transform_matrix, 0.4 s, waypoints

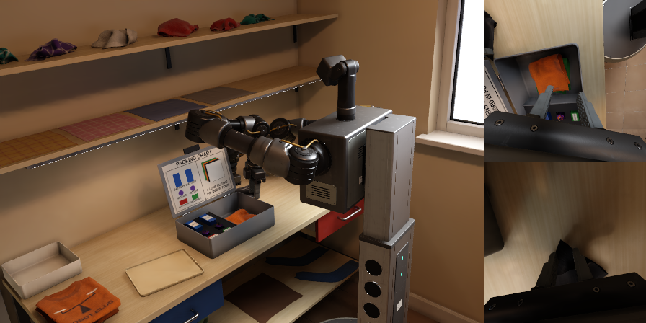R 682 -45 794, 1 14 -99, 100 -6 0, 28. L 398 102 953, 14 -3 -99, -85 50 -13, 44. Base. Camera -683 1385 1746, 62 -70 -36, -77 -64 -7
right matrix: 0.058 0.998 0.008 0.682 0.989 -0.058 0.138 -0.045 0.138 0.000 -0.990 0.794; gripper: 0.028
left matrix: -0.501 -0.854 0.138 0.398 -0.864 0.502 -0.025 0.102 -0.048 -0.132 -0.990 0.953; gripper: 0.044
base: 0.000 0.000 0.000

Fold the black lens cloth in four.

right matrix: 0.058 0.998 0.009 0.681 0.989 -0.058 0.138 -0.045 0.138 0.000 -0.990 0.792; gripper: 0.023
left matrix: -0.501 -0.855 0.138 0.398 -0.864 0.502 -0.025 0.102 -0.047 -0.132 -0.990 0.953
